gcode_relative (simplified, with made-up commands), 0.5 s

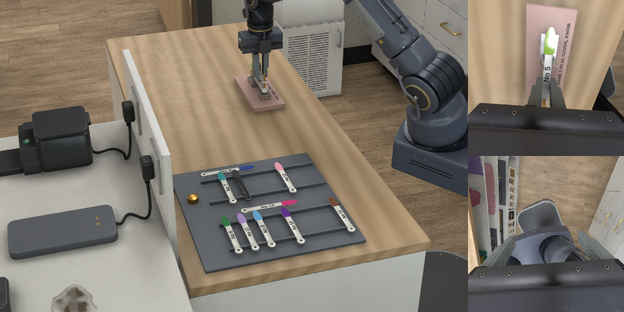R 251 -170 281, 0 0 -100, -31 -95 0, 110. L 566 204 77, 0 0 -100, -54 -84 0, 11. Base. Camera -666 1672 1000, 57 -63 -53, -75 -66 -2

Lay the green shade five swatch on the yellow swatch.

T1 G91 G1 X0.0 Y0.3 Z0.1
T2 G91 G1 X-0.2 Y0.1 Z-13.7 A0.0 B0.2 C0.0 S26.2
